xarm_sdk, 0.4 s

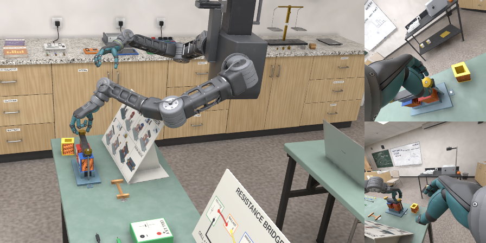R 543 -304 347, 6 72 -69, 95 17 25, 69, tips 15 5 124, 21 88 126, 4 89 125, -12 89 122. L 678 61 165, 3 1 -100, -95 -30 -3, 35, tips 15 -22 124, 24 -72 125, 6 -72 126, -10 -40 66. Base. Camera 690 1808 1024, -23 -88 -42, -97 22 8
right.set_servo_cartesian([542.5, -303.6, 347.2, 159.9, -42.6, 114.0])
right.set_gripper_position(608)
right.move_thumb(14.8, 5.0, 124.2)
right.move_index(20.8, 88.5, 125.8)
right.move_middle(3.7, 88.7, 125.5)
right.move_ring(-12.1, 88.8, 121.8)
left.set_servo_cartesian([677.9, 61.0, 164.9, -178.0, 0.1, -72.5])
left.set_gripper_position(311)
left.move_thumb(15.3, -21.6, 124.3)
left.move_index(23.9, -71.7, 125.1)
left.move_middle(6.3, -71.7, 125.6)
left.move_ring(-9.9, -40.1, 65.9)
base.move(0.0, 0.0, 0.0)

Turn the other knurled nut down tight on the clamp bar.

right.set_servo_cartesian([542.6, -303.9, 347.3, 159.9, -42.6, 114.0])
right.set_gripper_position(607)
right.move_thumb(14.8, 4.9, 124.2)
right.move_index(20.8, 88.3, 125.8)
left.set_servo_cartesian([700.4, 53.0, 167.0, -178.1, 0.2, -72.4])
left.set_gripper_position(314)
left.move_thumb(15.4, -21.2, 124.3)
left.move_index(23.9, -72.4, 125.0)
left.move_middle(6.3, -71.6, 125.6)
left.move_ring(-9.9, -40.1, 65.5)
base.move(0.0, 0.1, 0.0)
